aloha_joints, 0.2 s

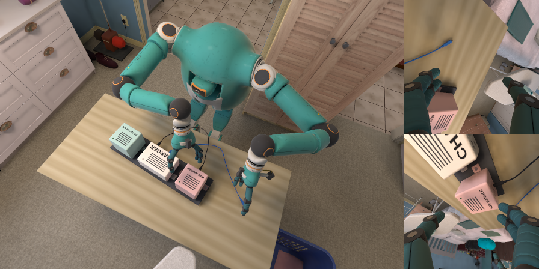R joints 100 27 -53 97 -118 90 116, 518 107 1005, 40 31 -86, -82 55 -18, 98, tips 0 -59 146, 12 56 147, -12 55 147. L joints 64 82 -26 118 -111 91 70, 530 347 999, 48 11 -87, 80 36 49, 115, tips 0 67 146, 12 -65 147, -12 -65 147. Torso joints 431. Base. Camera 751 238 1752, -45 -16 -88, -45 89 7
[1.124, 1.438, -0.450, 2.054, -1.933, 1.588, 1.224, 0.91, 0.000, 0.067, 0.146, 0.012, -0.065, 0.147, -0.012, -0.065, 0.147, 1.751, 0.473, -0.923, 1.700, -2.056, 1.570, 2.025, 0.77, 0.000, -0.059, 0.146, 0.012, 0.056, 0.147, -0.012, 0.055, 0.147, 0.431, 0.000, 0.000, 0.000]

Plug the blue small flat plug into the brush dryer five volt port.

[1.125, 1.438, -0.450, 2.054, -1.933, 1.588, 1.224, 0.86, 0.000, 0.065, 0.146, 0.012, -0.061, 0.147, -0.012, -0.061, 0.147, 1.751, 0.473, -0.923, 1.700, -2.056, 1.570, 2.025, 0.67, 0.000, -0.053, 0.146, 0.012, 0.047, 0.147, -0.012, 0.044, 0.146, 0.431, 0.000, 0.000, 0.000]
